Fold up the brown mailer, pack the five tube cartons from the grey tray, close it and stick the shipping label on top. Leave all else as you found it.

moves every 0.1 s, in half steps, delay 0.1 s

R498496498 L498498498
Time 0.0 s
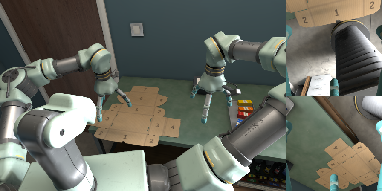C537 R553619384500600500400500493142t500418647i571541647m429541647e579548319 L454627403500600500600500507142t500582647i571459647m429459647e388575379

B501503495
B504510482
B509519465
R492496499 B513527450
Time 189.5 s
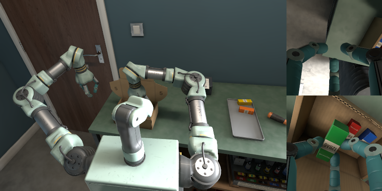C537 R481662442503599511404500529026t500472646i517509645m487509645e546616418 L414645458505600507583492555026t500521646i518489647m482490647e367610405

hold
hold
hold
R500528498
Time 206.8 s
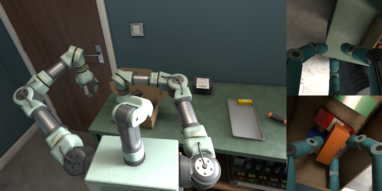C537 R463675442500600500471500404045t500470646i526516646m473515646e529618419 L414645458505600507583492555026t500521646i518489647m482490647e367610405

hold
R500454498t500496500i503501500m498502500
R503414496
R515386492
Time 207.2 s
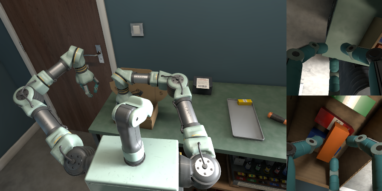C537 R463669443500600500471500404049t500467646i528516646m472516646e529614417 L415645458505600506583492555026t500521646i518489647m482490647e367610405

R537394483
R566420473e560456486
R592450462
R607472456
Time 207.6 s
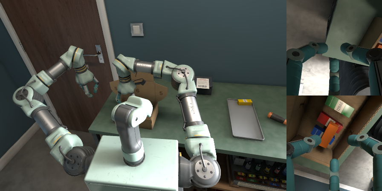C537 R473653438500600500471500404051t500466646i529517647m471517646e539604414 L414645458505600507583492555026t500521646i518489647m482490647e367610405

R611478454
R609478452
R609478452
R609480454
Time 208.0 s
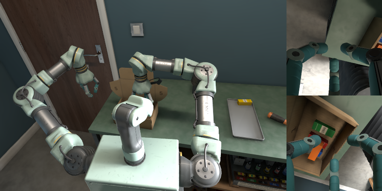C537 R493650430500600501471500404051t500466646i529517647m471517646e560602410 L415645458505600507583492555026t500521646i518489647m482490647e367610405

R611480454
R611478454
R609478454
R609478454
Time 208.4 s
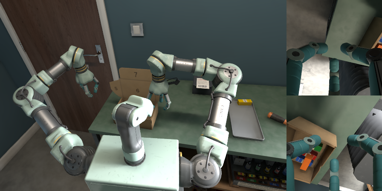C537 R513646422500600501471500404051t500466646i529517647m471517646e579601401 L415645458505600507583492555026t500521646i518489647m482490647e367610405

R603480457
R571486469
hold
R507498495
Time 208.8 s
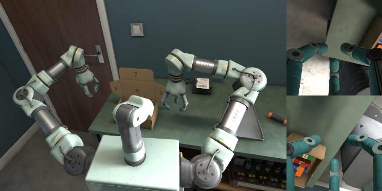C537 R527644416500600500471500404051t500466646i529517647m471517646e591601392 L415645457505600507583492555026t500521646i518489647m482490647e367610405

hold
hold
R543506514502498500500
R585516530504496499500
